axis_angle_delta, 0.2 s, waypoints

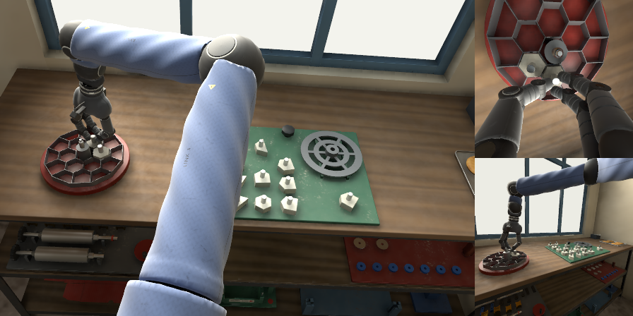R 847 119 70, 2 13 -99, 36 92 13, 0, tips 0 -13 176, 15 16 178, -15 4 176. Base. Camera -4 -320 986, 67 1 -74, 9 -99 7

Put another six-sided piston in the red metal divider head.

position: 0.0 0.0 -0.1; gripper: 0.3; thumb: 0.0 -0.3 0.0; index: 0.0 0.2 0.0; middle: 0.0 0.3 0.0
base: 0.0 0.0 0.0
